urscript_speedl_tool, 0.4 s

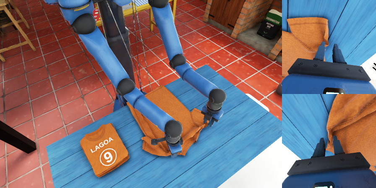R 103 850 276, 6 99 -9, -27 10 96, 28. L 329 850 436, 6 99 -9, 71 -10 -70, 28. Base. Camera 1676, -6 79 61, 100 7 0

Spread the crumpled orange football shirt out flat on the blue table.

speedl(in_tool([0.006, -0.012, -0.045, -0.01, 0.00, 0.13]), a=5) # right
rq_move(178) # right
speedl(in_tool([0.006, 0.010, -0.045, -0.01, -0.03, -0.14]), a=5) # left
rq_move(180) # left
set_base([0.000, 0.000, 0.000])
